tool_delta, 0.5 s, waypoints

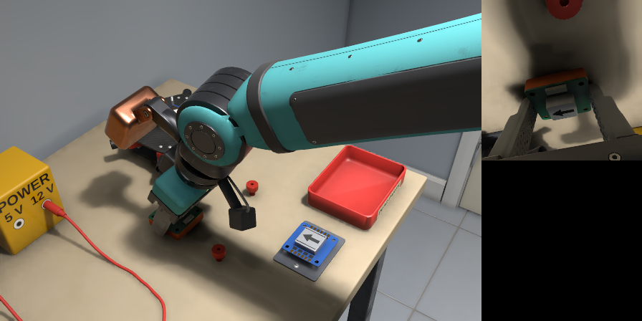R -102 511 504, -36 90 26, -59 0 -81, 55. Camera 1329, -2 64 77, 100 2 0

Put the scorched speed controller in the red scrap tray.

R493500487500500500516
